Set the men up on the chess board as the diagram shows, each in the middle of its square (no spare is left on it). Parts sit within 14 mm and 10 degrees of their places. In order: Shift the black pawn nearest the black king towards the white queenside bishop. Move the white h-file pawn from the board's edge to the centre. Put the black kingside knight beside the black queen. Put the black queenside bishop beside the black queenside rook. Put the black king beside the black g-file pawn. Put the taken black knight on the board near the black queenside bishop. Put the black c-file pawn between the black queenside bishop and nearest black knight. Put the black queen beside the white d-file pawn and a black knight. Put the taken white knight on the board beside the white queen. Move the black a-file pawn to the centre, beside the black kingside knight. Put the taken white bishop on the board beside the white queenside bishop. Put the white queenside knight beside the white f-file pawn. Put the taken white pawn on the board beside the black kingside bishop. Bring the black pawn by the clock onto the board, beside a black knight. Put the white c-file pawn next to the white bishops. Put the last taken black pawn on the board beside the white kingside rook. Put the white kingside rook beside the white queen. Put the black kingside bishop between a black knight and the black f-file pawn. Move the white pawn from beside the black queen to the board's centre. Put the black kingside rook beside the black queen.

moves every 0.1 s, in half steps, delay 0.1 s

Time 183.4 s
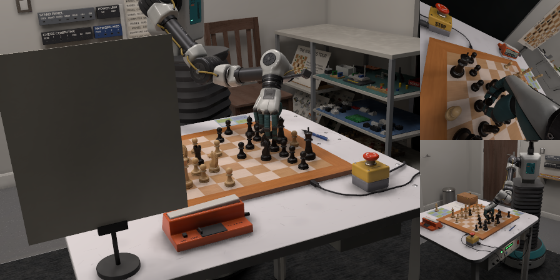C520 R536631623498600500468499405013t515533624i523562625m506560625r490543556l478542551e488595703

R498502501t500487499i500513500m500510500r500499503l500499503
Rt500492500i500505501m500506501r500498507l501498506
Rt500498501i500499501r500500504l500499504
R501490502t500496500i500502500m500506500r500500504
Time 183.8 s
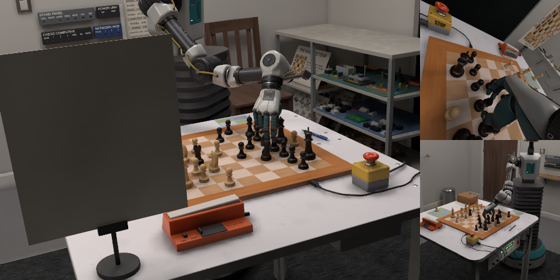C520 R536631623498600500468499405035t515521624i523573626m506571626r490541562l479540556e488596703

R502472504t500496500r500500502l500500502
R511454506r500500502
R525440513
R549450522499500498500r500500502l500500501
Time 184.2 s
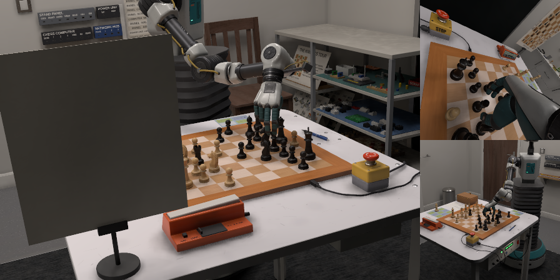C520 R538624623498600500468499405043t515518624i523576625m506576625r490541564l478539558e490594703

R576482531r500499501
R575512530r500499501l501500501
R547528521499500498500r500499501
R520532511
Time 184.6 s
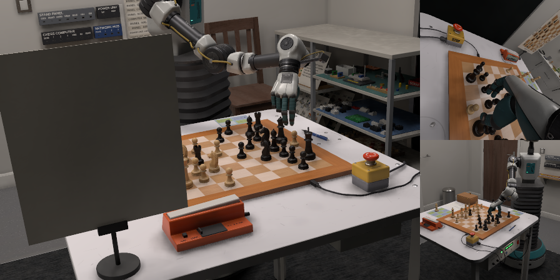C520 R552621628499600500468499405044t515517624i523576625m506577625r490541566l479539559e500586705

R506526504
R501514502
hold
hold
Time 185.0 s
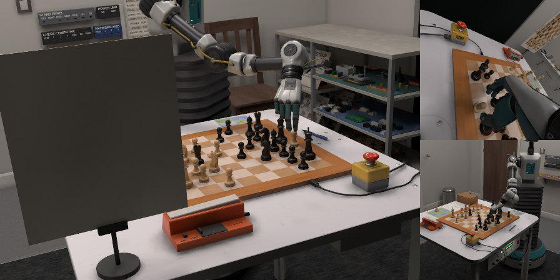C520 R553626629500600500468500405044t515517624i523576625m506577625r490540566l479539559e501586706

hold
hold
R501514502t500505500i500496500m500496500
R502528504
R500530504i500496500m500496500
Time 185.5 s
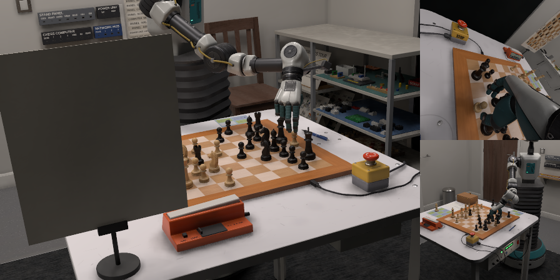C520 R553629629500600500468500405038t515521624i523573625m506574625r490540566l479539559e501586707

R499524503t500504500i500496500m500496500
R499518503i500496500m500496500
R499512503t500503500i500496500m500496500
Rt500504500i500496500m500496500
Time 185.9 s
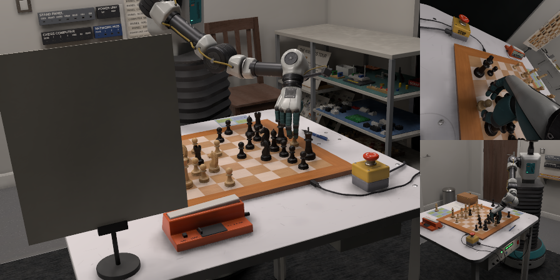C520 R553633629500600500468500405030t515524624i523569625m506569625r490540566l479539559e501587707

R501504502i500496500m501496500
Rt500504500i500496500m501496500
R501502502t500504500i500496500m500496500
Rt500504500i500496500m500496500
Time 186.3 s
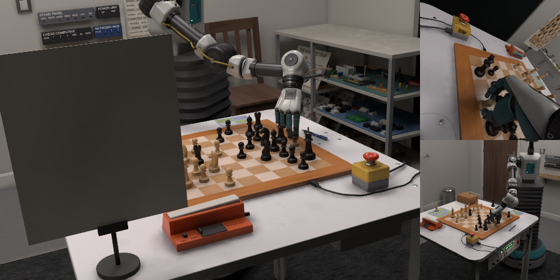C520 R553634629500600500468500405021t515528624i523564625m507564625r490540566l479539559e501586707

Rt500504500i500496500m500496500
R499500503t500504500i500496500m500496500
Rt500504500i500496500m500495500
R499498503t500504500i500496500m500495500
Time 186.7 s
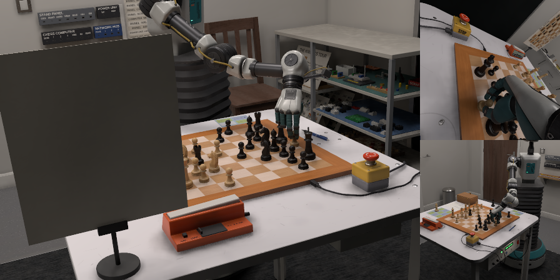C520 R553634629500600499468500405013t515532624i523560625m506560625r490540566l479539559e501586707

R499494503t500502500i500500499m500499500
R499486503t500507498i500499499m500498498r500500498l500500499
R499478503t501512496i499497499m499496497r500500497l500500497
R501476502t501512496i499496499m499495497
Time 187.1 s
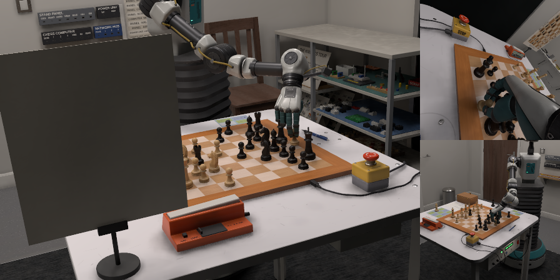C520 R553632629500600500468500405011t515534624i524559625m507560625r490540565l479539559e501587707

R501482502t500511496i499494498m499493497r500500497
R499488503r500500497l501501498
R499496503t500506498i499496499m500495498l501501498
Rr500500497l500501498
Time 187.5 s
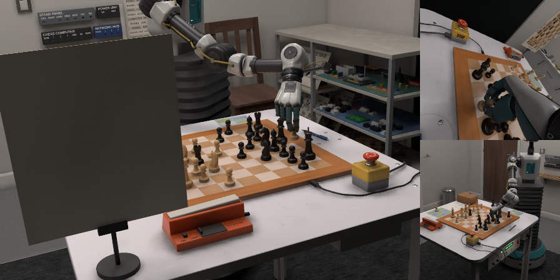C520 R553628629500600500468500405008t516535624i524558625m506559625r490540562l479540556e501586707

Rr500500497l500500498
R498496501t500507498i500497499l500500498
R496480502r500501497l500500498
R493462499
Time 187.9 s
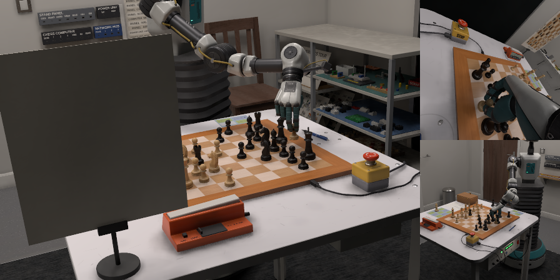C520 R553627629500600500468500405009t516535624i523558625m506559625r490540559l479540553e501586707

R477444493500504500500
R458434486500508500500t499507498r499501499l500501499
R436442476500512500500
R421456470502514499500t499508498i499497499m500495498r499501499
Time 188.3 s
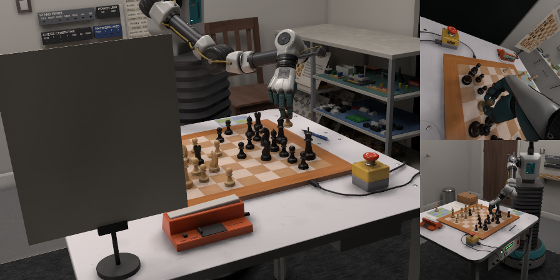C520 R547615626500600499464500407009t515535624i524558625m506559625r490541557l478541552e499587705

R409470464501516502500t500507498r500502499
R407484463501518502500t500508498
R407496463500518500500t500507498
R404504462500518500500
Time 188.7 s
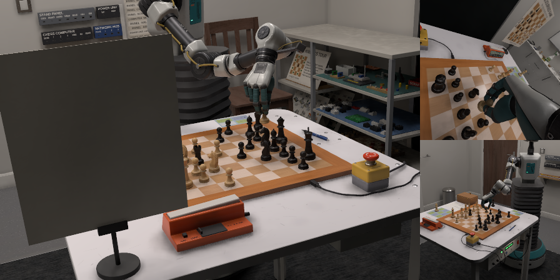C520 R525610618500600500451500413009t515535624i523558625m506559625r490543556l478542551e486591695

R405516464500516500500
R410530466500516500500
R421550470501516502500
R434564475501512502500
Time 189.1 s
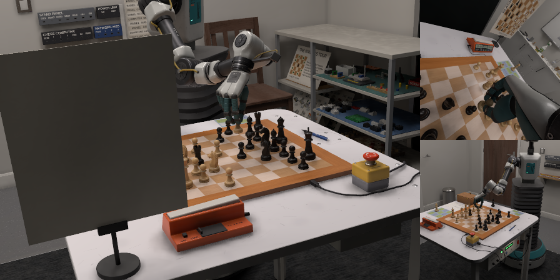C520 R506616610500600500441501419009t515535624i523558625m506559625r490543556l478542551e471594689

R453572484498508501500
R473568493498506501500
R487556499
R496536500
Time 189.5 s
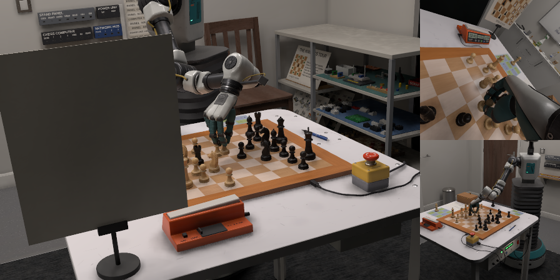C520 R498629607500600500438500422009t515535624i523558625m506559625r490543556l478542551e466597690

R498524501
R499514503
hold
R501502502
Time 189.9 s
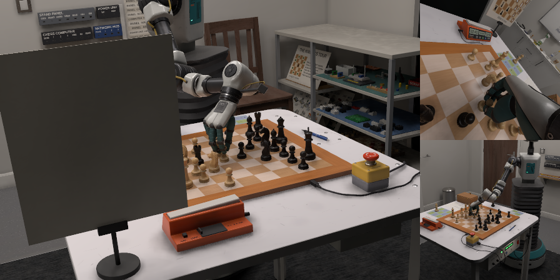C520 R498634607500600500438500422009t515535624i523558625m506559625r490543556l478542551e465598691

hold
hold
R499504503t500506498i500498499m500496498
Rt500502500i500499500m500499500
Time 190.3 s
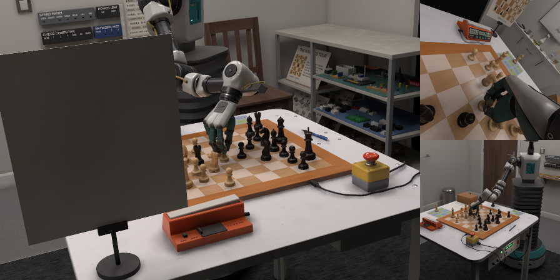C520 R498634607500600500438500422009t515534624i523557625m506559625r490543556l478542551e465598691

Rt500499500i500501500m500501500
R501504502t500497500i500504500m500504500
Rt500495500i500506500m500506500
Rt500490500i500512500m500511500r500498504l500499501
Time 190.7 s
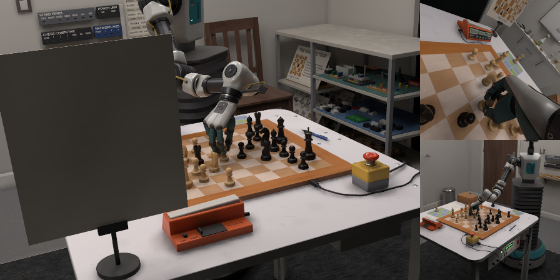C520 R498634607500600500438500422014t515532624i524560625m506561625r490543556l478542551e465598691

Rt500492500m500508501l501498505
R498496501t500495500i500506501r500498507l500499504
R498484501t500490500i500510501m500509500r500500504l500499503
R494468501499498498500r500500504l500500502
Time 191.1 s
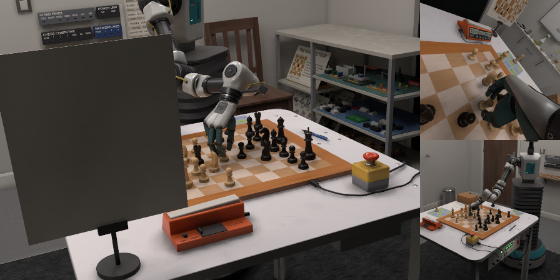C520 R498633607500600500438500422034t515523624i524571626m506572626r490541562l478540555e465598691

R483452501499494498500r500500502
R464448499500492500500r500500502l500500502
R437464496500486500500r500500502
R419482495500480500500l500500502
